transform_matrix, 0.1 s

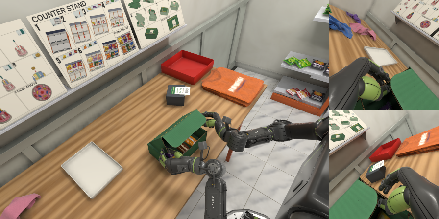R 525 -112 130, 89 30 -34, 32 -95 1, 15, tips 15 30 124, 23 60 125, 6 60 125, -10 41 60, -22 40 55. L 524 128 129, 90 -28 -33, -29 -96 0, 0, tips 17 -39 124, 25 -52 125, 5 -52 124, -10 -43 56, -22 -42 51. Base. Camera 182 427 816, 53 -49 -70, -72 -69 -6
right matrix: 0.323 0.320 0.891 0.525 0.120 -0.947 0.297 -0.112 0.939 0.011 -0.344 0.130; gripper: 0.015; thumb: 0.015 0.030 0.124; index: 0.023 0.060 0.125; middle: 0.006 0.060 0.125; ring: -0.010 0.041 0.060; little: -0.022 0.040 0.055
left matrix: 0.320 -0.292 0.901 0.524 -0.096 -0.956 -0.276 0.128 0.943 0.002 -0.334 0.129; gripper: 0.000; thumb: 0.017 -0.039 0.124; index: 0.025 -0.052 0.125; middle: 0.005 -0.052 0.124; ring: -0.010 -0.043 0.056; little: -0.022 -0.042 0.051
base: 0.000 0.000 0.000

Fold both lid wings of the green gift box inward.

right matrix: 0.330 0.328 0.885 0.513 0.127 -0.945 0.303 -0.115 0.936 0.012 -0.353 0.128; gripper: 0.041; thumb: 0.015 0.014 0.124; index: 0.024 0.078 0.126; middle: 0.006 0.078 0.125; ring: -0.010 0.041 0.065; little: -0.021 0.039 0.058
left matrix: 0.330 -0.297 0.896 0.524 -0.103 -0.955 -0.278 0.129 0.938 -0.001 -0.346 0.125; gripper: 0.001; thumb: 0.014 -0.064 0.112; index: 0.022 -0.042 0.121; middle: 0.005 -0.047 0.122
